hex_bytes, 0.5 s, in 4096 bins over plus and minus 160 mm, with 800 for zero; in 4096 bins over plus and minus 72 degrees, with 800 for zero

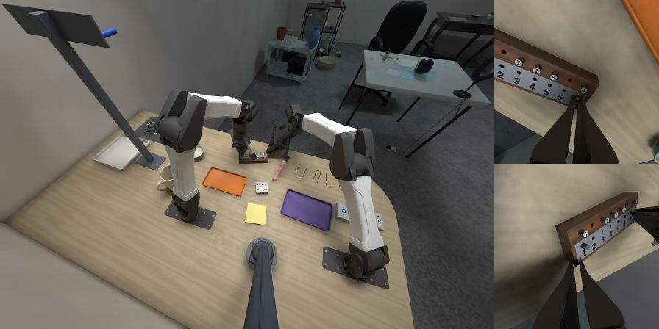R 104 607 520, -63 76 16, -77 -63 -5, 9. L -24 598 497, -5 99 16, -96 0 -29, 6. Camera 636, 0 81 59, 100 0 0

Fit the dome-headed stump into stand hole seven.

800800800800800800E1780780081E7F98057FDB73
